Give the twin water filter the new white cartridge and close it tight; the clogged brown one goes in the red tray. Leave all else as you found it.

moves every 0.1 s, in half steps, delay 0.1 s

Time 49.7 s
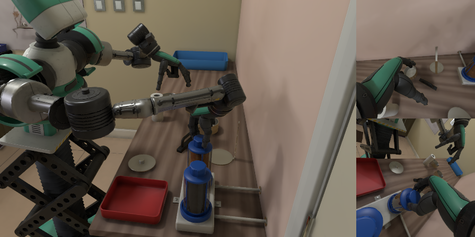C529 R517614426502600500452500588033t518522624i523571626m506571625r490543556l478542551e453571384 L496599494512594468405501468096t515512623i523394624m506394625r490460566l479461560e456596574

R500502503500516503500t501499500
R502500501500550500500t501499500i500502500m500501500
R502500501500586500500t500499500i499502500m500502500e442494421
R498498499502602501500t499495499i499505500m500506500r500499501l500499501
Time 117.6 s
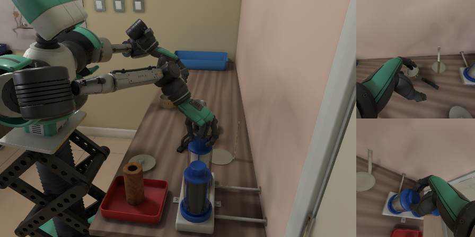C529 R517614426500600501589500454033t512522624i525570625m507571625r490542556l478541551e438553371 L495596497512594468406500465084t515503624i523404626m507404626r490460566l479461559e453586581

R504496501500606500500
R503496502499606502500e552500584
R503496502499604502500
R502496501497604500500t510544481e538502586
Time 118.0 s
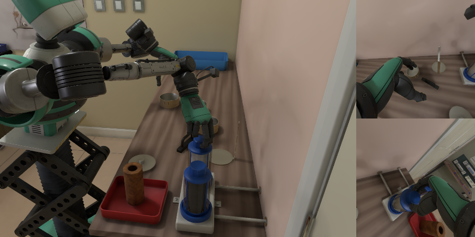C529 R517614426500600501531501405033t512522624i525570625m506571625r490543556l478541551e449551387 L495596497512594468406500465084t515503624i523404626m507404626r490460566l479461559e453586581

R502496501499606502500e531498591
R502496501500606500500
R502498501500604500500t511544481e525528569
R503496500500584500500e516516565 Le500502500
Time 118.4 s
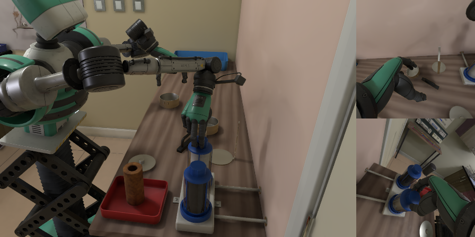C529 R517614426501600500456500410033t511522624i525570625m506571625r490543556l478541551e456553404 L495596497512594468406500465084t515503624i523404626m507404626r490460566l479461559e453586581

R502496501499544502500t513544480
R500496503502514501500
R499496502502504501500
Rt517543480i495477492m498476490
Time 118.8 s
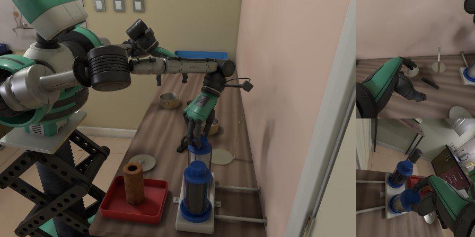C529 R517614426501600500432500426033t509523624i525570625m507572626r490543556l478541551e459556412 L495596497512594468406500465084t515503624i523404626m507404626r490460566l479461559e453586580

hold
R500496500502508501500e500498507
R500496500502518501500e503498520
R499496502502526501500e503500525
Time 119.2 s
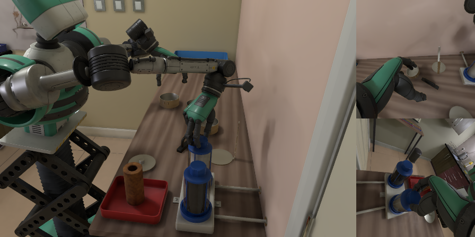C529 R517614426501600499430500429033t511523624i524570625m505572626r490543556l478541551e458555412 L495596497512594468406500465084t515503624i523404626m507404626r490460566l479461559e453586580

R499496502502530501500e502502527
R499496502502530501500t516544480e503502530
R499496502502528501500e501504528
R500494503502522501500
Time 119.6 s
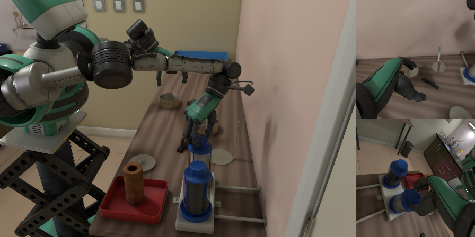C529 R517614426500600499419500442033t510523624i524570625m506572626r490543556l478541551e459555418 L495596497512594468406500465084t515503624i523404626m507404626r490460566l479461559e453586580

Rt520544479
hold
hold
R498494503501496498500t514526492i498487496m499486495
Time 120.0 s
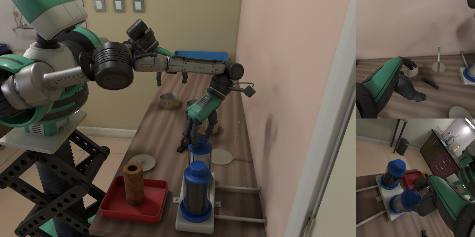C529 R517614426500600500415500448033t508523623i524570625m506572626r490543556l478541551e459556420 L495596497512594468406500465084t515503624i523404626m507404626r490460566l479461559e453586580

R498494503501486498500t501502500i500499500m500498500
R498494503502480501500t500499500i500501500m500501500e496488489
R498494503502480501500t499499500i499501500m500501500
R498496503502480501500t499499500i499501500m500502500e498494483
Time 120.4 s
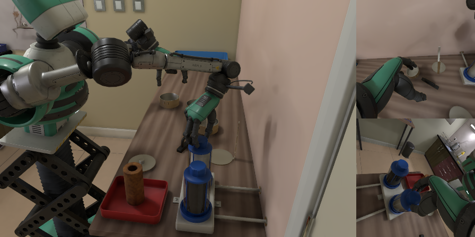C529 R517614426500600500422500438037t508521624i525572626m506574626r490543556l478541551e458554419 L495596497512594468406500465084t515503624i523404626m507404626r490460566l479461559e453586580

R499494502500480500500t499499500i500502500m500502500
R497484500500484497500t502492499i500507499m500507499r500499502l500499502e498488483
R497470500499490494500t505489500i500512499m500511499r500498506l500498505
R496452499499490492500t506486500i499515499m500515499r500499504l500499504
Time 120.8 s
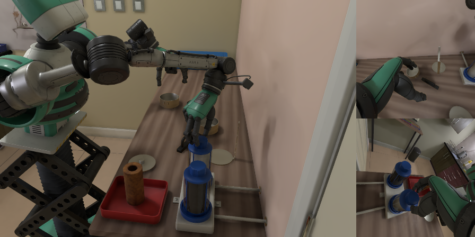C529 R517611426502600500430501428047t509516623i524577625m506579626r490542557l478541552e457551415 L495596497512594468406500465084t515503624i523404626m507404626r490460566l479461559e453586580

R488440496498488489500t504485501i499516500m500516500r500497504l501498503
R464438488496486485500t503489500i500510500m500510500r500498504l501499504
R439446481498482483500i500504500m500503500
R425456476498482483500t501498500m500499500l500501503e427424427
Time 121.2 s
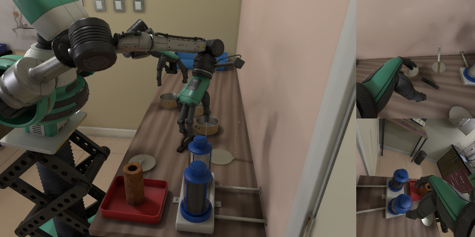C529 R512599424512599498438506422080t514500624i524595625m506596625r490539563l479538557e451540408 L495596497512594468406500465084t515503624i523404626m507404626r490460566l479461559e453586580

R422466474498484486500r500500502l500500501e425438433
R432476477498486489500l500500501
R446484482499490492500r500501501
R464488488499494494500r500501501
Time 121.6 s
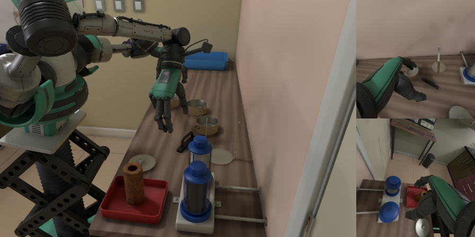C529 R497593419524597499449512415081t515499624i524594625m506595625r490539565l478539559e436527393 L495596497512594468406500465084t515503624i523404626m507404626r490460566l479461559e453586580

R478492493500496497500
R490496497
R496498499
hold
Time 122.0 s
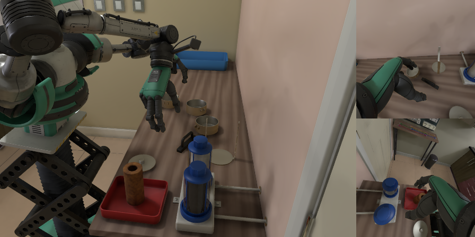C529 R493591418526597500452513413081t515499624i524594625m506595625r490540566l478539560e430525388 L495596497512594468406500465084t515503624i523404626m507404626r490460566l479461559e453586580

hold
hold
hold
hold
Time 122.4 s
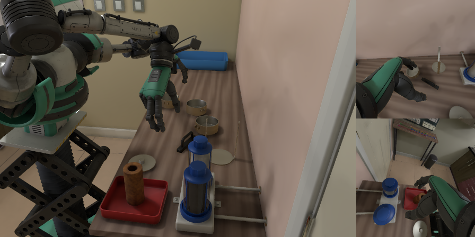C529 R493591417526597500452513413081t515499624i524594625m506595625r490540566l478539560e430525388 L495596497512594468406500465084t515503624i523404626m507404626r490460566l479461559e453586580

R498500499
hold
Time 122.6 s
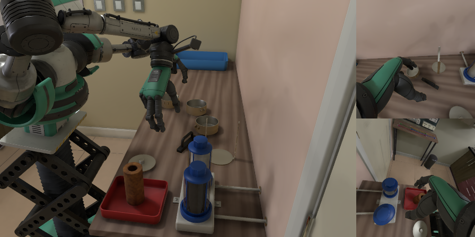C529 R493591417526597500452513413081t515499624i524594625m506595625r490540566l478539560e430525388 L495596497512594468406500465084t515503624i523404626m507404626r490460566l479461559e453586580

hold
R500498500
hold
hold
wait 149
done
